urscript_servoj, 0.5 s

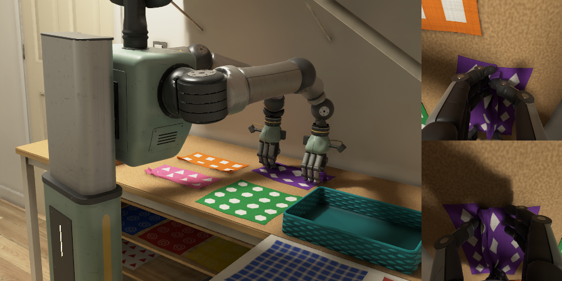R joints 97 4 -128 44 -67 31 -56, 694 -151 804, -1 -1 -100, -99 -16 1, 47, tips 0 -34 145, 23 32 146, 0 31 147, -23 31 147. L joints 97 -7 -129 44 -65 33 -25, 669 35 803, 0 0 -100, 99 15 0, 0, tips 0 7 143, 23 -3 145, 0 -11 147, -23 -3 144. Torso joints 648. Base. Camera -648 -1022 1373, 66 69 -28, 73 -69 3
servoj([1.6863, 0.0735, -2.2353, 0.7600, -1.1760, 0.5419, -0.9710]) # right
rq_move(159) # right
set_thumb([0.000, -0.034, 0.145]) # right
set_index([0.023, 0.032, 0.146]) # right
set_middle([0.000, 0.031, 0.147]) # right
set_ring([-0.023, 0.031, 0.147]) # right
servoj([1.6995, -0.1174, -2.2568, 0.7730, -1.1317, 0.5787, -0.4395]) # left
rq_move(255) # left
set_thumb([0.000, 0.007, 0.143]) # left
set_index([0.023, -0.003, 0.145]) # left
set_middle([0.000, -0.011, 0.147]) # left
set_ring([-0.023, -0.003, 0.144]) # left
set_torso([0.648])
set_base([0.000, 0.000, 0.0000])

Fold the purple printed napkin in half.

servoj([1.6738, 0.0668, -2.2413, 0.7454, -1.1679, 0.5437, -0.9729]) # right
set_middle([0.000, 0.032, 0.147]) # right
set_ring([-0.023, 0.031, 0.146]) # right
servoj([1.6918, -0.1230, -2.2631, 0.7608, -1.1281, 0.5820, -0.4423]) # left
set_thumb([0.000, -0.001, 0.139]) # left
set_index([0.023, -0.003, 0.143]) # left
set_middle([0.000, -0.001, 0.144]) # left
set_ring([-0.023, -0.002, 0.144]) # left
set_base([0.000, 0.000, -0.0006])
